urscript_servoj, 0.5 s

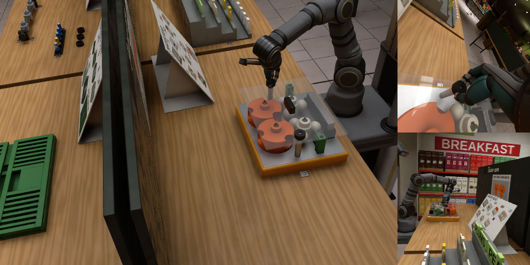R joints 29 14 57 91 -28 114 153, 369 40 140, 0 0 -100, -59 -81 -1, 23, tips 11 24 104, 18 61 106, 3 59 106. Torso joints 393. Base. Camera 757 1114 949, -9 -74 -67, -98 19 -8
servoj([0.5091, 0.2484, 1.0001, 1.5931, -0.4867, 1.9970, 2.6737])
rq_move(181)
set_thumb([0.011, 0.024, 0.104])
set_index([0.018, 0.061, 0.106])
set_middle([0.003, 0.059, 0.106])
set_torso([0.393])
set_base([0.000, 0.000, 0.0000])

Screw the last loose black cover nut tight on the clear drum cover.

servoj([0.5130, 0.2417, 0.9998, 1.6005, -0.4823, 1.9917, 2.6709])
rq_move(229)
set_thumb([0.017, 0.035, 0.101])
set_index([0.017, 0.051, 0.103])
set_middle([0.004, 0.052, 0.103])
set_base([0.000, 0.000, 0.0001])
